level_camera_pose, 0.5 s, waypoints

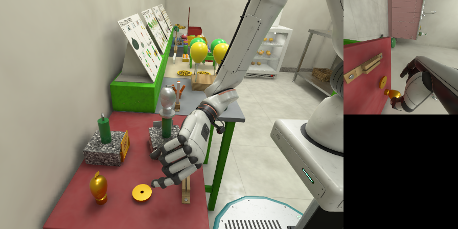R -26 411 391, -84 54 -10, 12 0 -99, 51, tips 21 17 176, 21 116 178, 8 62 106, -14 57 94, -30 55 85. Base. Camera 506, 2 52 85, 100 -4 0
R494603348416554490512500401051t500500500i500500500m500500500r500500500l500500500 B500500500

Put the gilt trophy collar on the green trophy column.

R493616344418557491511500401051m500500499l500500499
